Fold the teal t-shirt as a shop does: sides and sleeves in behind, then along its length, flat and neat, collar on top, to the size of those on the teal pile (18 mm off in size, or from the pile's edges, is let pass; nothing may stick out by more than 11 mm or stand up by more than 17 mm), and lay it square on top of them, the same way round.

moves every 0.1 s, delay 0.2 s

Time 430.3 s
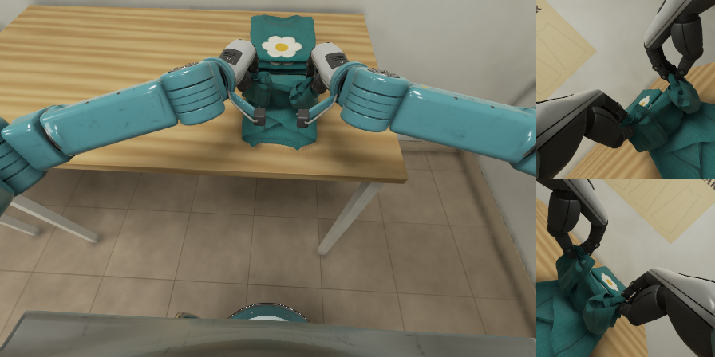C559 R523588360495587549486451586000t516546621i522559626m504552622e598562288 L489588362510587548477549416000t517455621i521440626m505441625e408569296

R499516490504500499500 L500516490504500500500e497509493
R500514490504500500500 L499514490504500500500
R500514491504500500500 L499514491503500500500
R500513492503500500500 L500512492503500500500
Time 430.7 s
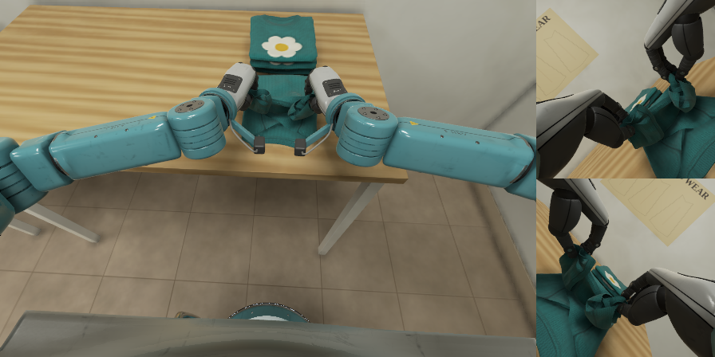C559 R523595356496584555485445582000t516547621i522559626m504552622e599567285 L488595357510583554477555420000t517455621i521440626m505441625e406574292

R499512493503500500500 L500512493503500500500
R500510493503500500500 L499511494503500500500
R500509494503500500500 L499510494503500500500
R500508495 L500508495
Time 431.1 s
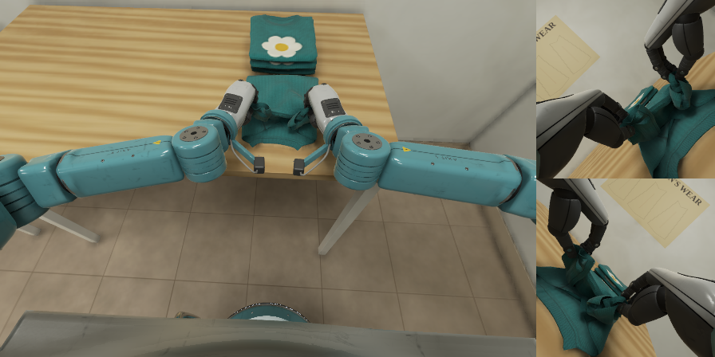C559 R523601352495580560485440579000t516547621i522559626m504552622e600572282 L488601353510580559477559423000t517455621i521440626m505441625e406578289

R499507496501500499500 L500506496502500500500
R500504498501500499500 L500504498
hold
L500500500
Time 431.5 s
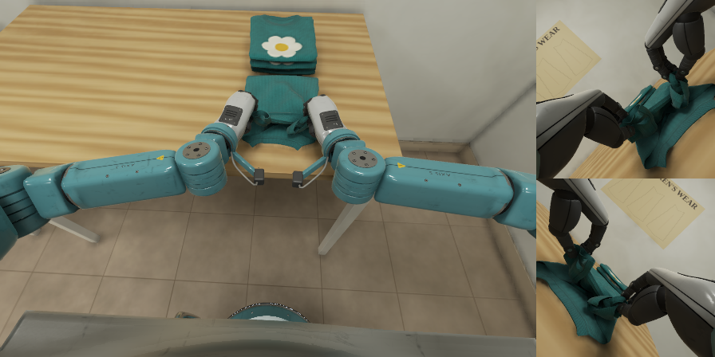C559 R523605349496578562485438577000t516547621i522559626m504552622e599575280 L488605351510578561477562425000t517455621i521440626m505441625e405581287

R500500500
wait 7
R500501500 L500501500
R500503499501500500500 L500503499501500499500
R500505498 L500505498
R500505497502500501500 L499505497501500500500
